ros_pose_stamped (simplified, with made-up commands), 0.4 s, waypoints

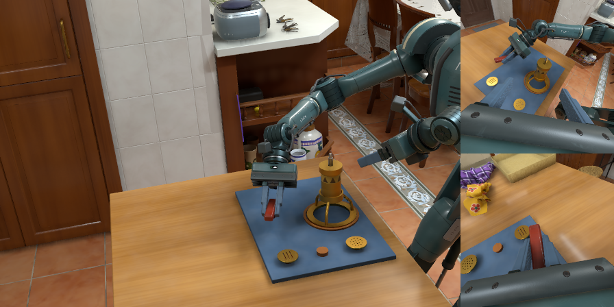R 604 54 916, 33 74 -59, 92 -40 2, 21. L 375 158 1079, 38 -73 -57, -88 -47 0, 90. Base. Camera 882 1277 1705, -14 -88 -45, -98 20 -9
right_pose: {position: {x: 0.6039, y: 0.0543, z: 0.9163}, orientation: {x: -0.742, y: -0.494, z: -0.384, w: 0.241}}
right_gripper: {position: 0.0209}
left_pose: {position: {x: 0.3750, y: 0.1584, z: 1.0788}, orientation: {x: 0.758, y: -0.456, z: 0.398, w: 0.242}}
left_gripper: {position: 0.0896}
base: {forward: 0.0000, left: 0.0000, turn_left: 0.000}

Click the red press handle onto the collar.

right_pose: {position: {x: 0.5442, y: 0.0354, z: 1.0338}, orientation: {x: -0.803, y: -0.386, z: -0.411, w: 0.193}}
right_gripper: {position: 0.0005}
left_pose: {position: {x: 0.3750, y: 0.1585, z: 1.0788}, orientation: {x: 0.758, y: -0.456, z: 0.398, w: 0.242}}
